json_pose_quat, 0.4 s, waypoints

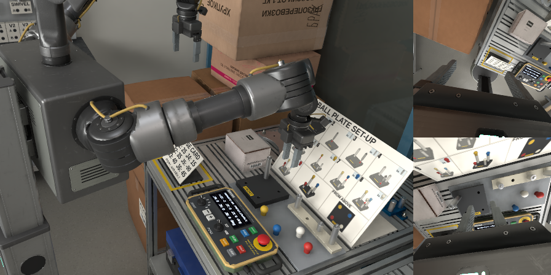R 630 -279 169, 0 1 -100, -20 -98 -1, 36. L 551 188 376, 0 0 -100, 0 -100 0, 110. Base. Camera -219 -889 862, 54 65 -53, 79 -61 6
{"right": {"position": [0.630, -0.279, 0.169], "rotation": [0.003, -0.995, 0.099, 0.001], "gripper": 0.036}, "left": {"position": [0.551, 0.188, 0.376], "rotation": [0.000, -1.000, 0.000, 0.000], "gripper": 0.110}, "base": [0.000, 0.000, 0.000]}

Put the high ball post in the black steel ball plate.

{"right": {"position": [0.607, -0.427, 0.146], "rotation": [0.002, -0.995, 0.099, 0.002]}, "left": {"position": [0.551, 0.189, 0.376]}, "base": [0.000, 0.000, 0.001]}
